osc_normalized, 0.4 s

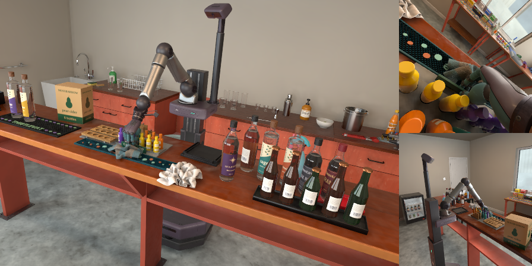R 636 -53 39, 0 0 -100, 100 -1 0, 1, tips 15 38 126, 24 53 126, 7 54 126, -10 40 64, -22 39 58. Base. Camera 1827 760 674, -88 -32 -35, -37 92 9

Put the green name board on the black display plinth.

[0.004, 0.004, 0.293, 0.000, 0.000, 0.000, 1.00, 0.000, 0.000, 0.000, 0.000, 0.000, 0.000, 0.000, 0.000, 0.000, 0.001, -0.001, -0.026, 0.007, 0.003, -0.016, 0.000, 0.000, 0.000]
